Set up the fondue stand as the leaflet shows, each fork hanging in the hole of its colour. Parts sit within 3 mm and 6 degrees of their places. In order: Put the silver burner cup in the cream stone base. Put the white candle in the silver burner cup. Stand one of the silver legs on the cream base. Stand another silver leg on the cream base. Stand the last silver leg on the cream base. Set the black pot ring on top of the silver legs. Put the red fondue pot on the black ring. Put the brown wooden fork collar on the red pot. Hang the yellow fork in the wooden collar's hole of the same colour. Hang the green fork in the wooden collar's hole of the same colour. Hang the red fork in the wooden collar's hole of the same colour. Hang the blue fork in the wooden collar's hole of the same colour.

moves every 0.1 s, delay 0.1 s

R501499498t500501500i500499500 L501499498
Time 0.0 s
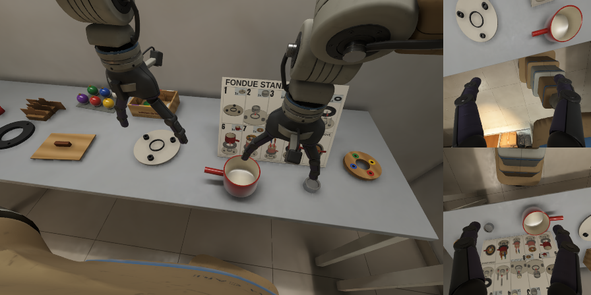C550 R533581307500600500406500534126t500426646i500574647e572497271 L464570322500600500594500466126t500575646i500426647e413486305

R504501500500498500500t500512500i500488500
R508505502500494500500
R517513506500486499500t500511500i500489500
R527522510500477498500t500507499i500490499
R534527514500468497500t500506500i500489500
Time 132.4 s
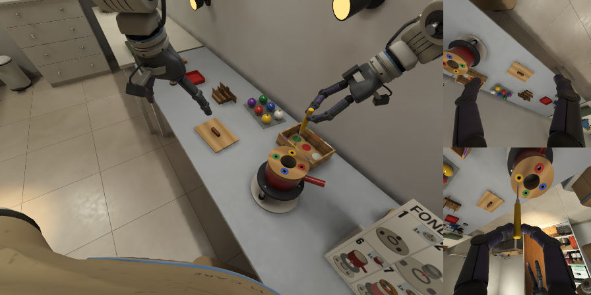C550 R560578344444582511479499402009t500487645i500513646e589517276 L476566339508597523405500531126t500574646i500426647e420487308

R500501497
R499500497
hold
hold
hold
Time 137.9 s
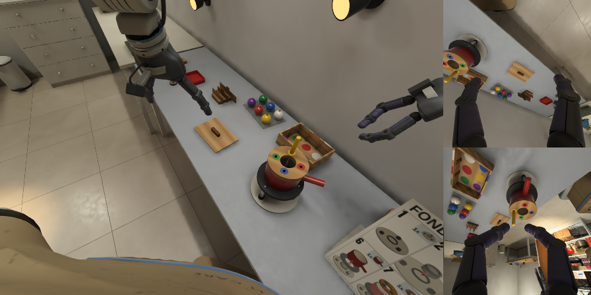C550 R591577327454587518459497409026t500479646i500521646e615513260 L476565339508597523405500531126t500574646i500426647e419487309

R553500469498509497500
R553499469498510497500
R554501469498510497500e514495476
R552504470498510497500e511497480
R552511470498511496500
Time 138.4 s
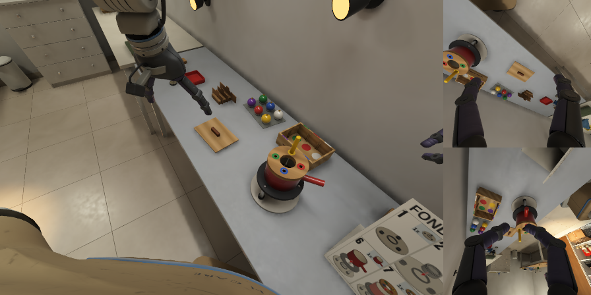C550 R619577312461589522444496417026t500479646i500521646e626511245 L476565339508597523405500531126t500574646i500426647e419487309

R548520473499512496500
R541534476499512496500
R533545480499512496500
R522552486499511497500
R513554492499509497500
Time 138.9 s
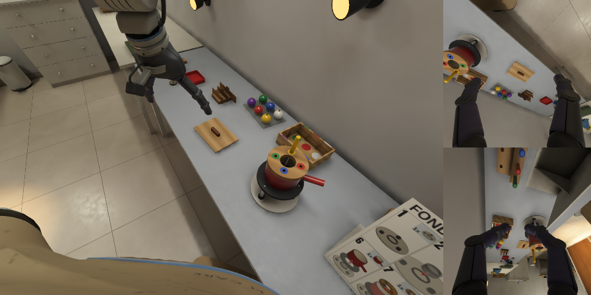C550 R642594301472592527428498431026t500479646i500521646e634518234 L476565339508597523405500531126t500574646i500426647e419487309

R505551496500507498500
R500544498501505498500
R498528499
R498514499
R498506499
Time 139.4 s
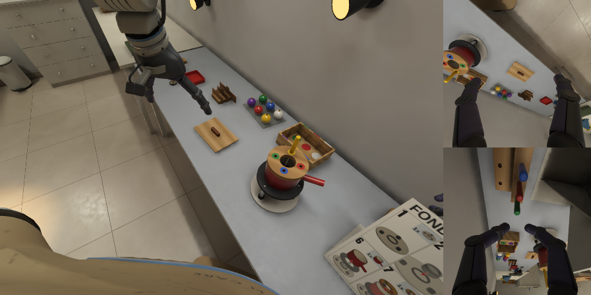C550 R644616299476593529422500438026t500479646i500521646e637531231 L476565339508597523405500531126t500574646i500426647e419487309

R498503499
hold
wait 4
R498498500
R497498501
R497498501
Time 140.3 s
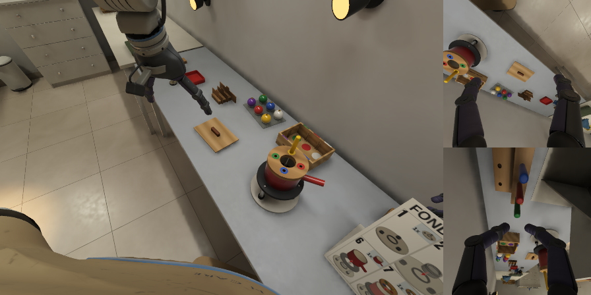C550 R644618299477593530422500438026t500479646i500521646e637532231 L476565339508597523405500531126t500574646i500426647e419487309

hold
hold
R498499499
R499505498
R499512498
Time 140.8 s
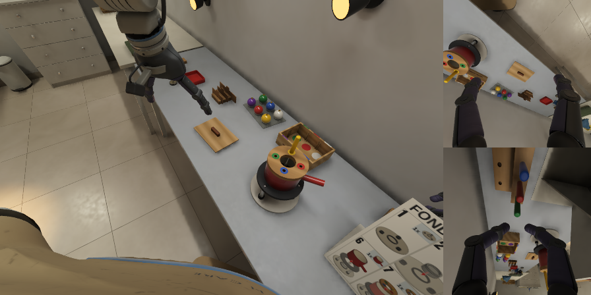C550 R644618300477593530422500438026t500479646i500521646e637532232 L476565339508597523405500531126t500574646i500426647e419487309

R500520498
R499524498t500504500i500496500
R499521499
R498512499500500499500i500496500
R498505499t500504500i500496500
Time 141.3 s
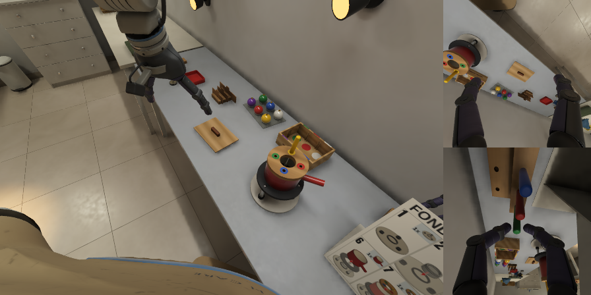C550 R644629299476593529422500438019t500482646i500518646e636538234 L476565339508597523405500531126t500574646i500426647e419487309

R498502499t500504500i500496500
Ri500496500
Rt500504500i500496500
Rt500499500i500499500
R499498499t500504498i500493497
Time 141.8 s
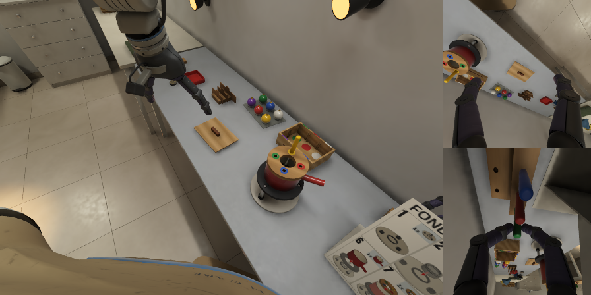C550 R644630299477593529422500438012t500486646i500514647e636539234 L476565339508597523405500531126t500574646i500426647e419487309

R499497499t500509496i500486494
R499491499t500513495i500482492
R498483499
R498470499
R498459499 L498499499
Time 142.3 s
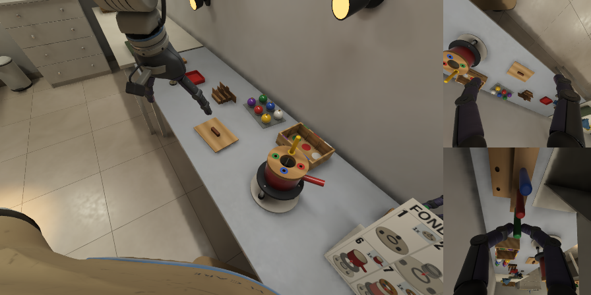C550 R644626299477593529422500438009t500487645i500513646e636537233 L476565339508597523405500531126t500574646i500426647e419487309

R499452499
R498450499
R498448500499498500500
R498443500499497500500
R498440500500496501500
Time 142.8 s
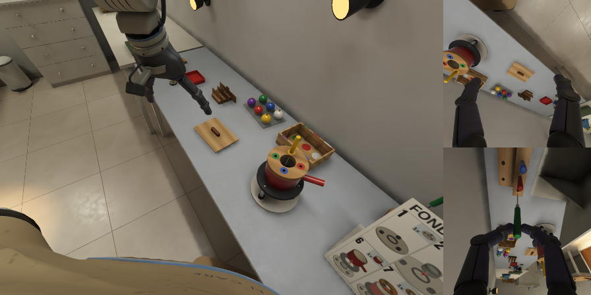C550 R645601299477593529423501437009t500487645i500513646e637526230 L476565339508597523405500531126t500574646i500426647e419487309

R496441500500495501500e487466514
R493439502500493500500e482461518
R487440504499492500500e476459522
R478445508499491500500e473462522
R469452511500491500500e473466521
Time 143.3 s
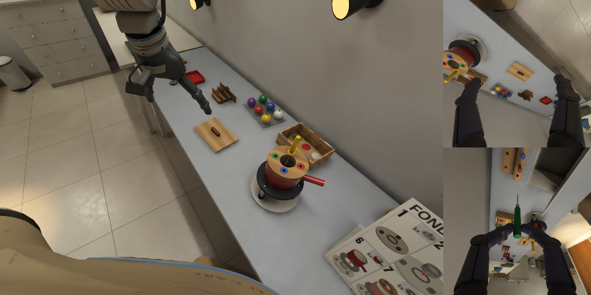C550 R641571301473593526430500429009t500487645i500513646e630508235 L476565339508597523405500531126t500574646i500426647e419487309

R460461514500490500500e475474518
R452470518500490500500e476478517
R448482520500491500500e481486515
R445490520500491500500e484492516
R445495520500492501500e485497518
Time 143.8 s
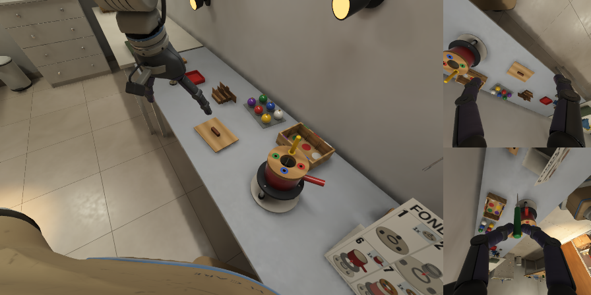C550 R619556310470593521443500418009t500487645i500513646e619495242 L476565339508597523405500531126t500574646i500426647e419487309

R445498521500492501500
R444499521500492501500
R444499521501492500500
R444499521501492500500
R446499521500493501500
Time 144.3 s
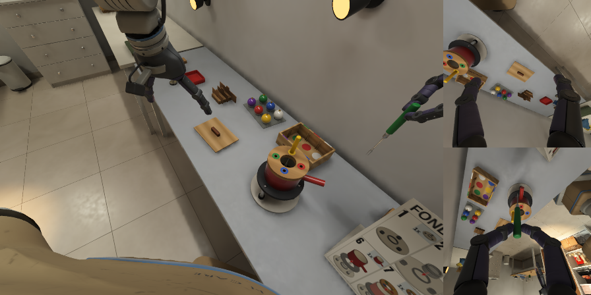C550 R591555321467593516455500410009t500487645i500513646e610493251 L476565339508597523405500531126t500574646i500426647e419487309

R445499521500493501500
R445501520501493500500
R446505520501493500500
R447511520501493501500
R451520519501493501500
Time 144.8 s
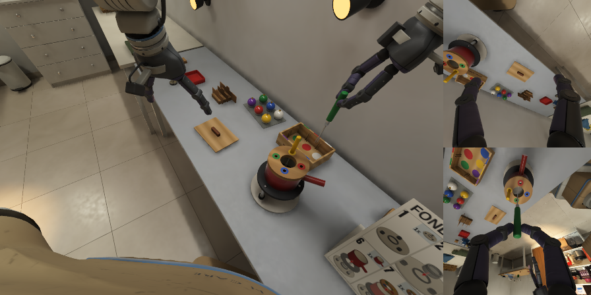C550 R563557333465593512467500405009t500487645i500513646e592495265 L476565339508597523405500531126t500574646i500426647e420487308

R457530516501492501500
R470538511500493500500
R483541506501494500500
R494531501
R499519498
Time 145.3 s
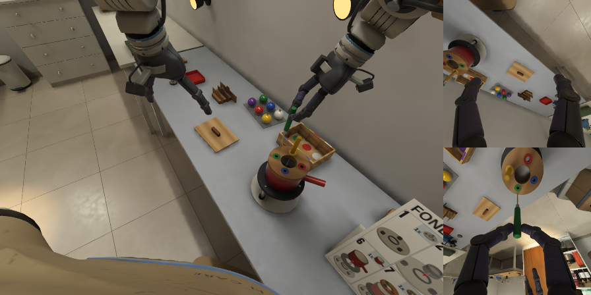C550 R546574340464593507480500402009t500487645i500513646e578506275 L477565339508597523405500531126t500574646i500426647e420487308

R501508497
R501504498500500500500
hold
R501500498
hold
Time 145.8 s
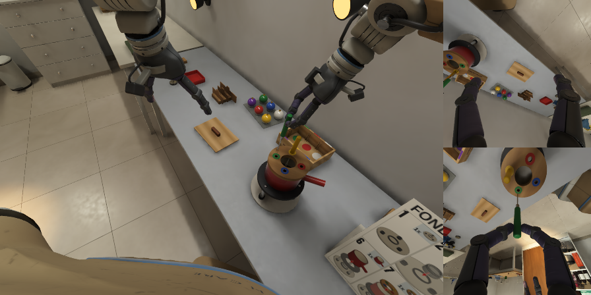C550 R546578340464593507480500402009t500487645i500513646e579509276 L476565339508597523405500531126t500574646i500426647e420487308

hold
hold
R501499497
R502500496
R503500495
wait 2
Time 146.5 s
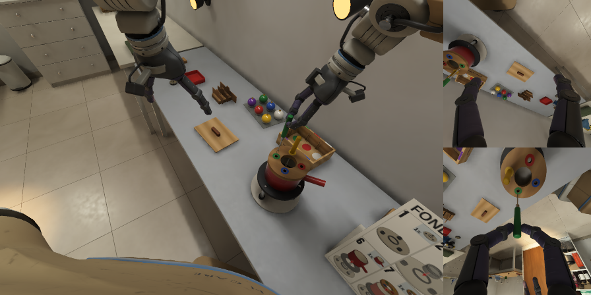C550 R546579340464593507480500402009t500487645i500513646e580509276 L476565339508597523405500531126t500574646i500426647e420487308

hold
R500500498
R500502498
R500504497500500501500
R500505497
R501505497
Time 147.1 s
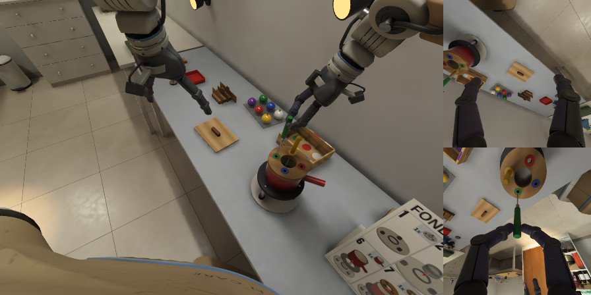C550 R546580340463593507480500402009t500487645i500513646e581510276 L476565339508597523405500531126t500574646i500426647e420487308

R501505498
R501505498
R500505497
R500505497
R501503497
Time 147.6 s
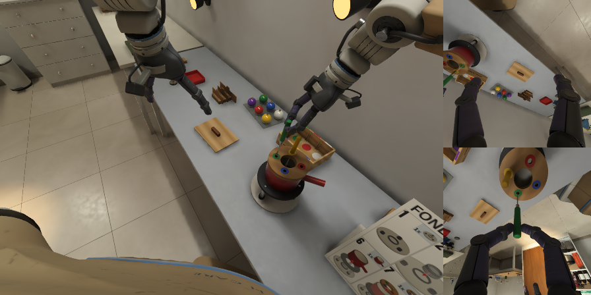C550 R546583340463593507480500402009t500487645i500513646e582512276 L476565339508597523405500531126t500574646i500426647e420487308

hold
R501499498500500500500
hold
hold
R500499497
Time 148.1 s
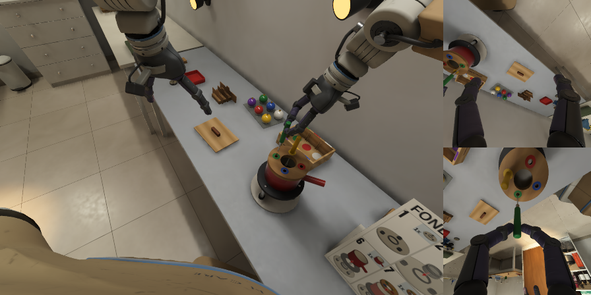C550 R546584340463593507480499402009t500487645i500513646e582512277 L476565339508597523405500531126t500574646i500426647e420487308

R500504497
R501510497
R501519498
R501526498
R501527497
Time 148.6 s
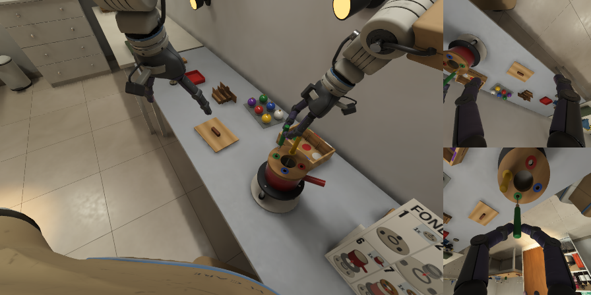C550 R546589340463593507480499402009t500487645i500513646e583515277 L476565339508597523405500531126t500574646i500426647e420487308

R501525497
R500520497
R500514498t500509496i500487495
R501508498t500503499i500496499
R501505498t500499500i500501500
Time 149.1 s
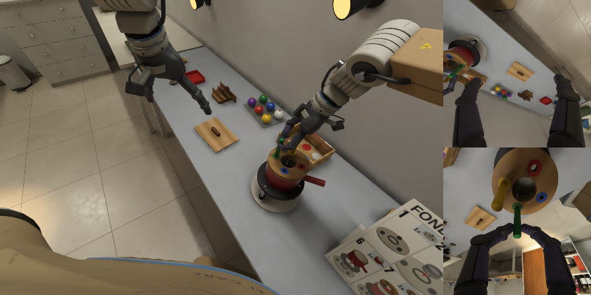C550 R546601340463593507480499402009t500487645i500513646e584522279 L476565339508597523405500531126t500574646i500426647e420487308

Rt500497500i500503500
Rt500495500i500505500
Rt500493500i500507500
Ri500505500
hold
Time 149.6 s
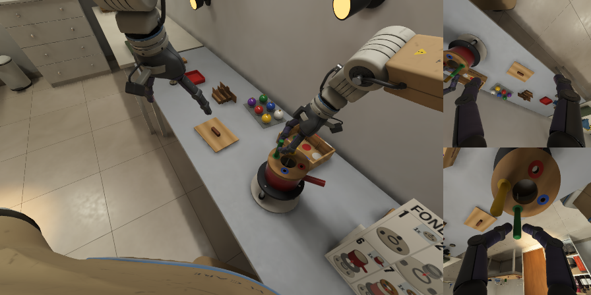C550 R546603340463593507480499402019t500482645i500518646e584523279 L476565339508597523405500531126t500574646i500426647e420487308

R501497497
R501491497
R500483497
R500471498500501500500
R503461496499503499500
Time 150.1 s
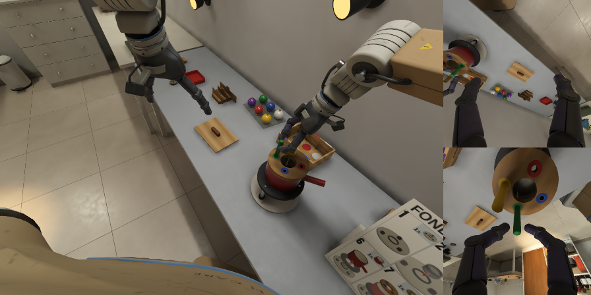C550 R546600339463593507480499402025t500479645i500521646e584521278 L476565339508597523405500531126t500574646i500426647e420487308

R513459491498506499500
R525464486497509498500
R541478479497511498500
R552491474496512498500
R557498472496513497500
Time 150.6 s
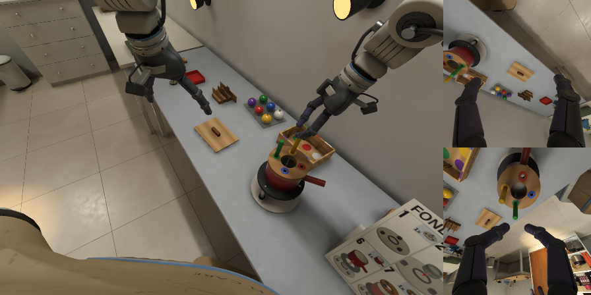C550 R556583335467594509468497405025t500479645i500521646e592510273 L477565339508597523405500531126t500574646i500426647e420487308

R557499472496514497500
R556499471496514497500
R555499472497514497500
R555498472497515497500
R555499472497516497500
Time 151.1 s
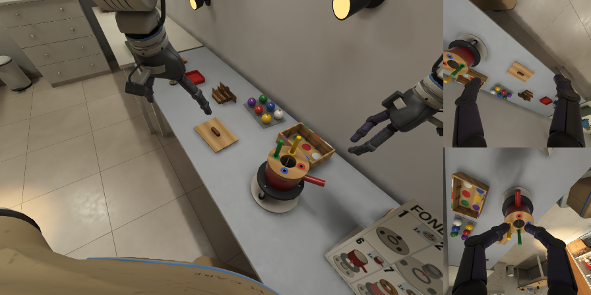C550 R582582323472596510447494415025t500479645i500521646e613508259 L476565339508597523405500531126t500574646i500426647e419487308

R555499473497516496500e520496475
R555499473497516497500e516495476
R554498473497516497500e515498476
R554498473498516497500e514501478
R554498474499516497500
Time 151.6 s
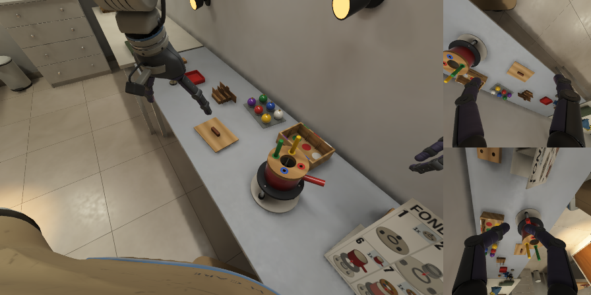C550 R615582308481597513423494437025t500479645i500521646e626507244 L476565339508597523405500531126t500574646i500426647e419487309

R554499474499516497500
R554501474499516497500
R549507475499515497500
R536521481499515497500
R522536488499514497500
